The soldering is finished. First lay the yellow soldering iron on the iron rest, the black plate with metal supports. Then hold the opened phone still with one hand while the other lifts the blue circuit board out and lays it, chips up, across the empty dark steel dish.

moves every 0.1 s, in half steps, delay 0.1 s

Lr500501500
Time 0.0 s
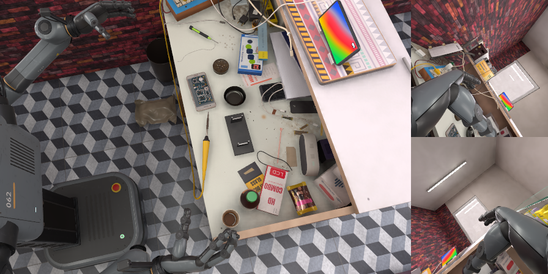C571 R496678255545492589578456456096t517487622i529606624m506607625r482607621e383735195 L430687404588488453453500412096t517513622i529394624m506393625r482393621e317729350

L507504494504502502500t500495502i499506501m500506500r501506500
L516512483512504503500t500489502i499511501m500512500r501512500
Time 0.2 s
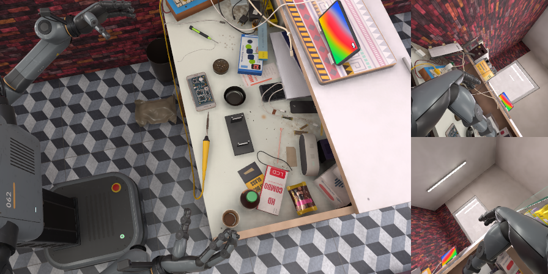C571 R496678255545492589578456456096t517487622i529606624m506607625r482607621e383735195 L430687404587489453453500412096t517513622i529394624m506393625r482394621e317729350

L529520470521508507500i499511501m500512500r501512500
L540524461527512508500t500489500i499512500m500512500r501512500
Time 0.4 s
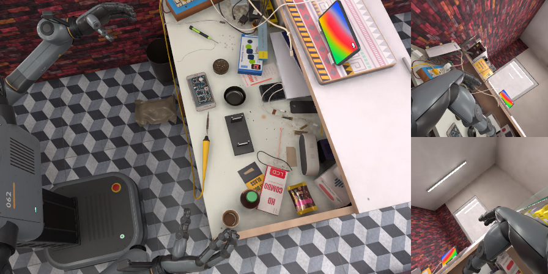C571 R496678255545492589578456456096t517487622i529606624m506607625r482607621e383735195 L433689401587493451451504413087t517506624i528403625m506401625r483402621e318729350

L545528455531514510500t500490500i499512500m500512500r501512500
L549532452533514511500t500490500i499511500m500512500r501512500
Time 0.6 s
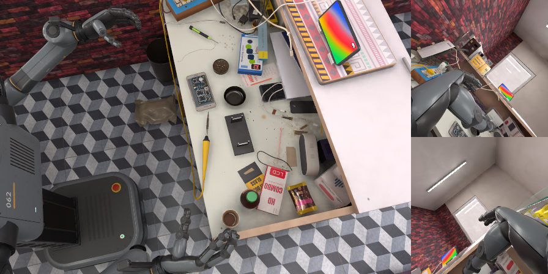C571 R496678255545492589578456456096t517487622i529606624m506607625r482607621e383735195 L437692397584501446446512416074t517499624i528409625m506408625r483408621e320730351

L549532450533514511500t500488500i499511500m500512500r501512500
L547532451533514511500t500489500i500505500m500505500r500505500
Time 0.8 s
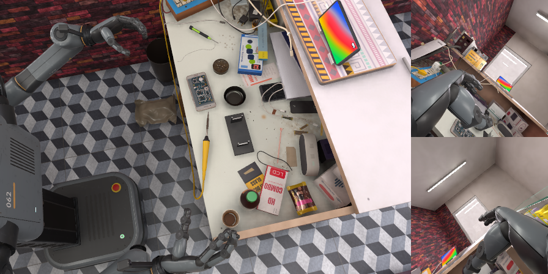C571 R496678255545492589578456456096t517487622i529606624m506607625r482607621e383735195 L443696391581512442441519421061t517494624i527416625m506416625r484416621e322731354

L547532451534514511500i500505500m500505500r500505500
L549530450534514511500t500498500i500503500m500503500e523498535
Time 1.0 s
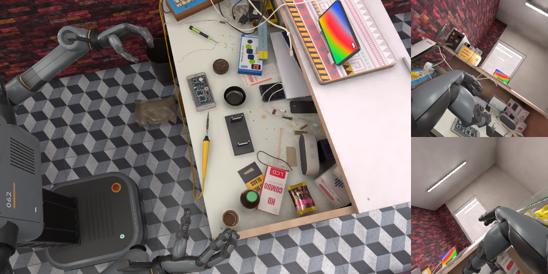C571 R496678255545492589578456456096t517487622i529606624m506607625r482607621e383735195 L448700386577523440436526428050t517486624i527421625m506420625r484420621e324731357

L549532450532514512500t500502500i500501500m500501500e511478562
L548532449532514512500t500493499i500505499m500503499e504462581
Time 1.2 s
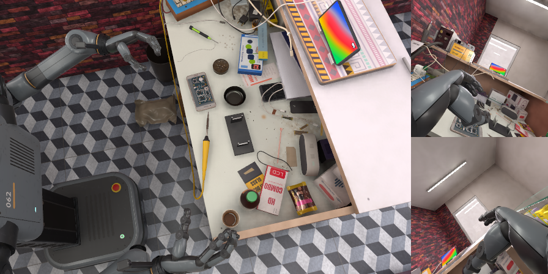C571 R496678255545492589578456456096t517487622i529606624m506607625r482607621e383735195 L454704380573533440431532435046t517485624i526422625m506422625r485422621e326731360

L544534452533514511500t500498500i500501500m500501500e517470569
L543532454533512509500t500493499i500504499m500503499
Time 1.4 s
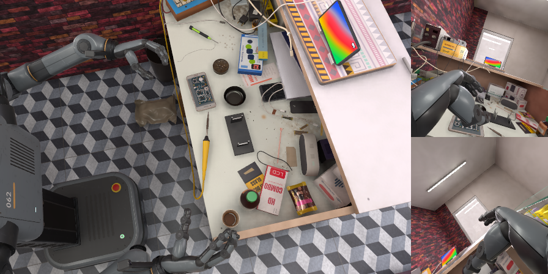C571 R496678255545492589578456456096t517487622i529606624m506607625r482607621e383735195 L459708375567544441426536443043t517483624i526424624m506423624r485423621e327727369

L543534454533514511500t500502500i500498500m500500501
L542536456534514511500
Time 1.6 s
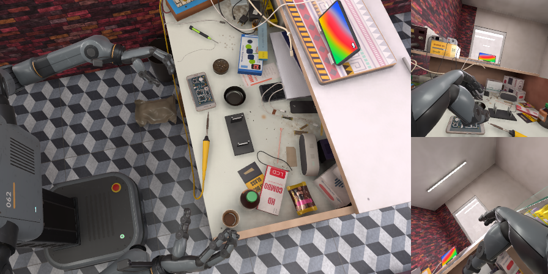C571 R496678255545492589578456456096t517487622i529606624m506607625r482607621e383735195 L464712370563554444422540452040t517481623i526425624m506424624r485423621e330725375

L542538456534514511500e546476552
L540538457533514511500t500501500e548460562
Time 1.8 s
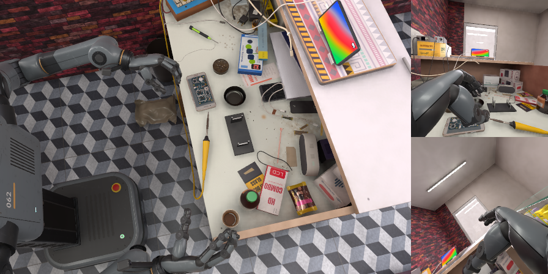C571 R497678255545492589578456456096t517487622i529606624m506607625r482607621e383735195 L468716365557563448418542461043t517483623i526424624m506423625r485423621e335723380

L540538457533514511500e555450567
L541538455533514511500e565448561
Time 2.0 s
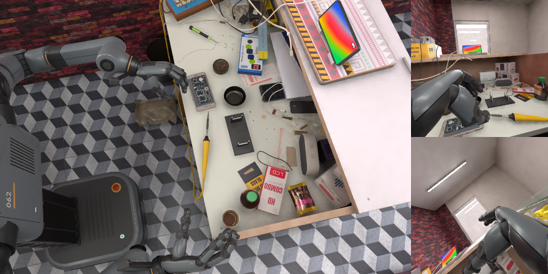C571 R496678255545492589578456456096t517487622i529606624m506607625r482607621e383735195 L473721361552572454414543471043t517483623i526423624m506423625r485423621e340719387

L541538453533514511500e575454548
L545540450533514511500e582468531
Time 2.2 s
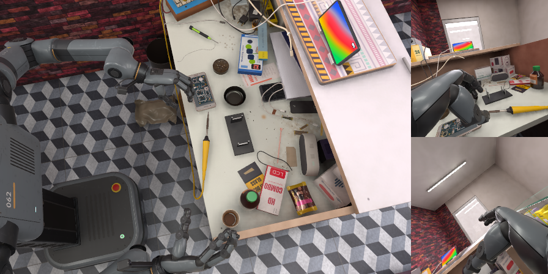C571 R496678255545492589578456456096t517487622i529606624m506607625r482607621e383735195 L477725356547579461411543481043t517483623i526423624m506423625r485423621e347714394

L548542447531512510500
L553544443527512508500
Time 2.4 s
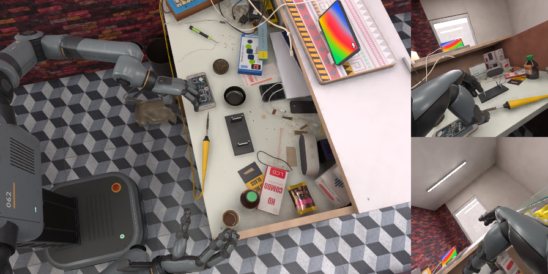C571 R496678255545492589578456456096t517487622i529606624m506607625r482607621e383735195 L482730351541585469409541491043t517483623i526423624m506423625r485423621e356710397

L548540443523510508500e584502490
L539532454517508506500e570494492
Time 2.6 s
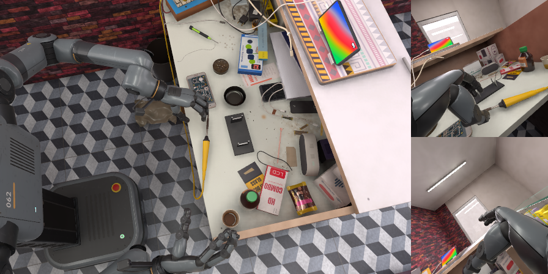C571 R496678255545492589578456456096t517487622i529606624m506607625r482607621e383735195 L488736345537589475408538498043t517483623i526423624m506423625r485423621e366712396

L524518471512504503500e544500491
L509506486
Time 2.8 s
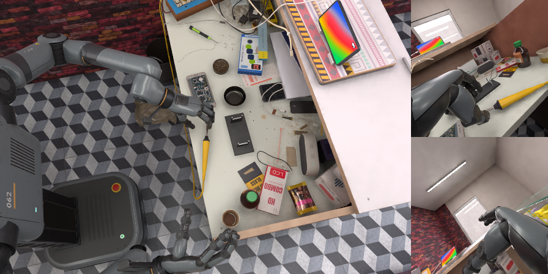C571 R497678255545492589578456456096t517487622i529606624m506607625r482607621e383735195 L492739341535592480407536503043t517483623i526423624m506423625r485423621e374711395

L502500496
hold
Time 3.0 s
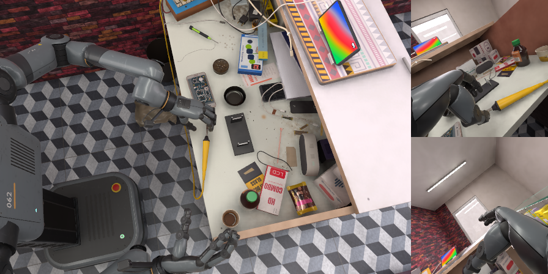C571 R497678255545492589578456456096t517487622i529606624m506607625r482607621e383735195 L493739340534592481407536503043t517483623i526423624m506423625r485423621e376711395

hold
L501502494501500503500
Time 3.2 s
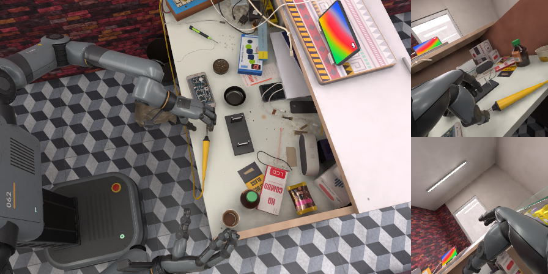C571 R496678255545492589578456456096t517487622i529606624m506607625r482607621e383735195 L493739340535592481407536503043t517483623i526423624m506423625r485423621e376711394

L503506484504500506500
L505510469507500508500
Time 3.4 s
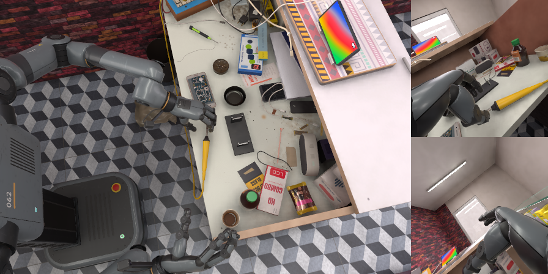C571 R496678255545492589578456456096t517487622i529606624m506607625r482607621e383735195 L493740339533593481406534503043t517483623i526423624m506423625r485423621e377711394

L509514458510502511500
L508516453509502513500
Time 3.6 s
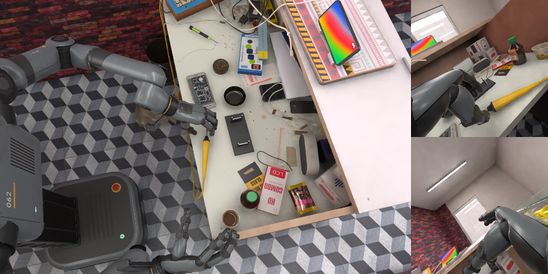C571 R496678255545492589578456456096t517487622i529606624m506607625r482607621e383735195 L493741335530594484405531505043t517483623i526423624m506423625r485423621e380712393

L508518453509500513500
L508522459508500510500
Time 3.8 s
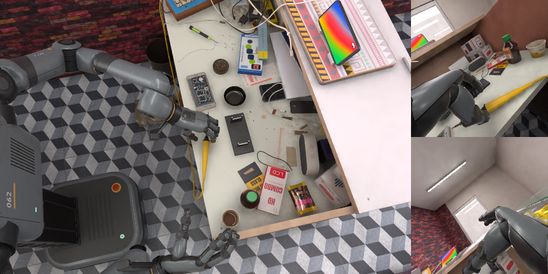C571 R497678255545492589578456456096t517487622i529606624m506607625r482607621e383735195 L494743330525596487404526506043t517483623i526423624m506423625r485423621e385713390

L504522467506502505500e532492488
L500522476503500503500e522490495
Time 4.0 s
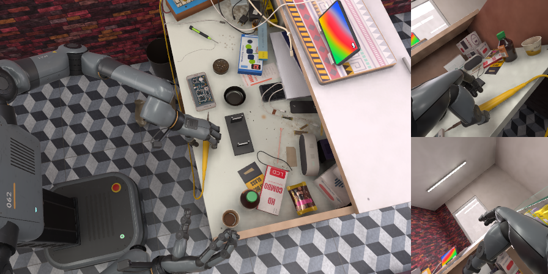C571 R497678255545492589578456456096t517487622i529606624m506607625r482607621e383735195 L495746326521597490403522507043t517483623i526423624m506423625r485423621e389714387

L499522484
L498520486500500500500
